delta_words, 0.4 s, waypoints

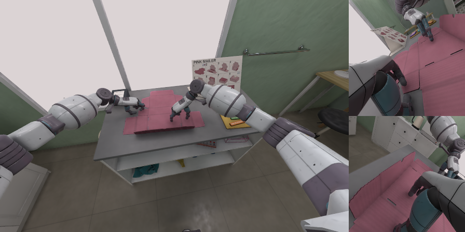R 35 615 522, 0 100 0, -96 0 -27, 59, tips 26 4 153, 21 113 154, 8 54 92. L -269 632 603, 22 97 14, -89 26 -38, 12, tips 24 -35 133, 26 -80 135, 8 -54 93. Base. Head -8 49. Camera 637, 0 75 66, 100 0 0

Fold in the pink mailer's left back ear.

R right 2 down 21 away 1 tipaway 0 close 3t495502500i501496501m500500500 L right 17 down 10 away 5 tipaway 0 close 2t500498500i500500500m500500500 B500500500
